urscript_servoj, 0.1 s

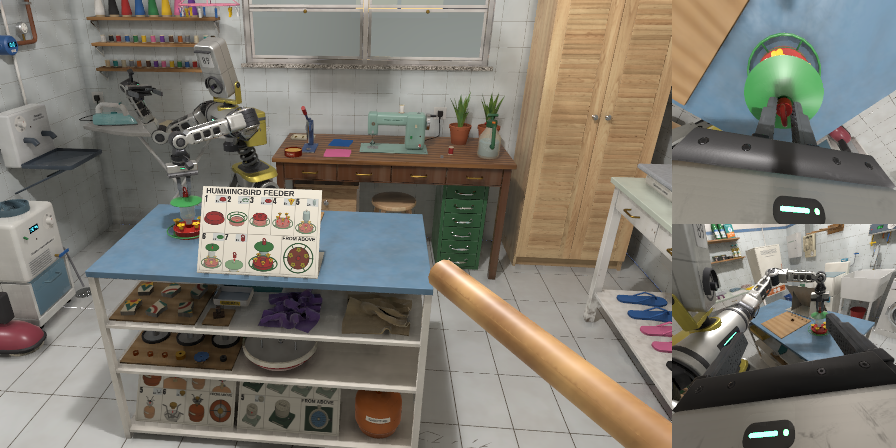R joints 59 26 3 99 -53 97 -25, 367 -154 446, -22 97 -7, 97 23 6, 110. L joints -38 117 26 79 -66 80 83, 437 493 174, 0 0 -100, 99 -15 0, 20. Torso joints 365. Base. Camera 952 2350 880, -50 -76 -42, -84 55 0
servoj([1.0360, 0.4513, 0.0491, 1.7198, -0.9332, 1.6970, -0.4394]) # right
rq_move(0) # right
servoj([-0.6585, 2.0459, 0.4548, 1.3782, -1.1536, 1.4033, 1.4434]) # left
rq_move(208) # left
set_torso([0.365])
set_base([0.000, 0.000, 0.0000])

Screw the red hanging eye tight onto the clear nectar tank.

servoj([1.0375, 0.4501, 0.0469, 1.7179, -0.9351, 1.6968, -0.4401]) # right
servoj([-0.6794, 2.0245, 0.4838, 1.3872, -1.1796, 1.4045, 1.0079]) # left
rq_move(230) # left
set_base([0.000, 0.000, 0.0003])
